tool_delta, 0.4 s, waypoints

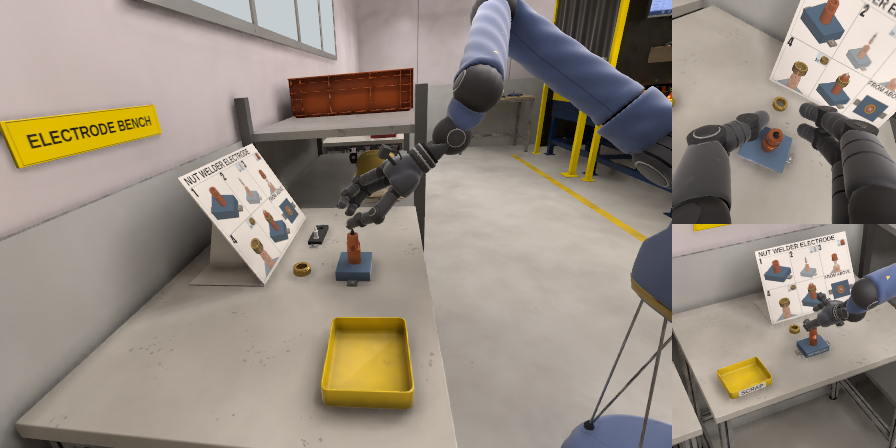R 15 274 723, -80 59 5, -14 -26 95, 38, tips 0 -31 177, 15 29 179, -15 30 178. Base. Camera 425, -3 38 92, 100 8 0

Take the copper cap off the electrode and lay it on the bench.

R486495510499499499493t500505499i500496499m500496499 B500500500
